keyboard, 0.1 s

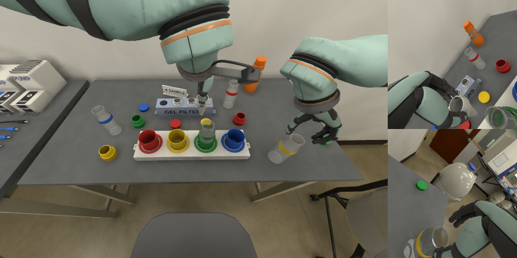R 293 291 192, -1 100 0, 94 1 -34, 50, tips 13 8 105, 18 71 105, 3 71 105. L 23 222 262, -1 100 0, -13 0 -99, 25, tips 13 -20 104, 18 -57 105, 3 -58 105. Base. Head 0 43. Camera 442, 0 81 59, 100 0 0

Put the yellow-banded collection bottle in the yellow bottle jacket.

L> d5 f3 s5 e1 x15
